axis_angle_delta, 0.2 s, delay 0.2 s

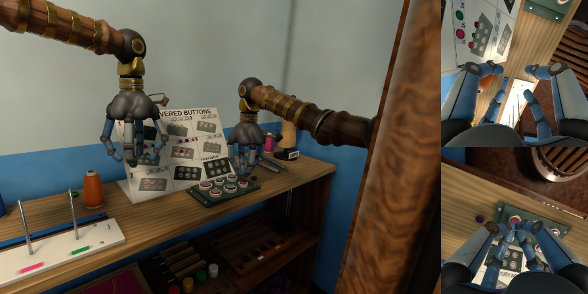R 536 -163 74, 1 0 -100, 25 97 0, 5, tips 0 -11 180, 12 1 179, 0 13 179, -12 0 179. L 552 198 171, 0 0 -100, -32 -95 0, 70, tips 0 45 179, 45 0 179, 0 -45 179, -45 0 179. Base. Camera -100 281 392, 84 -45 -29, -46 -89 4

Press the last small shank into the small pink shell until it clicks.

right position: 0.0 0.1 -1.6; rotation: 0.71 0.69 0.15 0.7; gripper: 0.0; thumb: 0.0 0.5 -0.3; index: -0.5 0.0 -0.3; middle: 0.0 -0.6 -0.3; ring: 0.5 -0.1 -0.2
left position: 0.1 0.0 0.0; gripper: 7.0; thumb: 0.0 -0.1 0.0; index: 0.0 0.0 0.0; middle: 0.0 0.0 0.0; ring: 0.0 0.0 0.0
base: 0.0 0.0 0.0
